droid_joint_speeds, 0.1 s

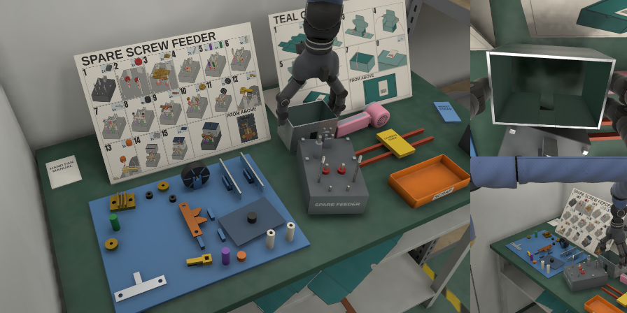R joints 91 55 -125 89 -57 1 -120, 741 -516 92, -1 0 -100, -43 -90 0, 118, tips 0 -70 177, 15 70 179, -15 70 179. Torso joints 899. Base. Camera 268 198 734, 52 -51 -69, -69 -72 0

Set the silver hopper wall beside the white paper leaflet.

[-0.05, -0.02, 0.00, -0.03, 0.04, -0.01, -0.01, 0.32, 0.000, 0.000, 0.000, 0.000, 0.000, 0.000, 0.000, 0.000, 0.000, 0.000, 0.000, 0.000, 0.00]
